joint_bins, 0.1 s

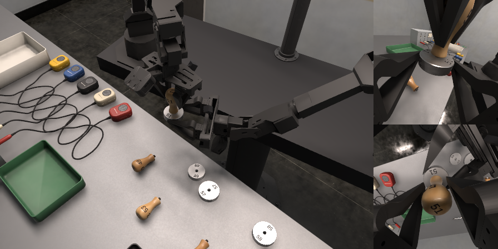R joints 49 22 67 0 90 60, 369 -116 219, 2 1 -100, 20 98 2, 37. L joints 58 36 92 161 39 14, 372 -113 176, 34 -94 -1, -94 -34 -1, 51. Camera 796 194 756, -54 -35 -76, -53 85 -1

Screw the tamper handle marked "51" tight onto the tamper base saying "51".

128 128 128 128 128 82 144 128 128 128 128 128 128 155
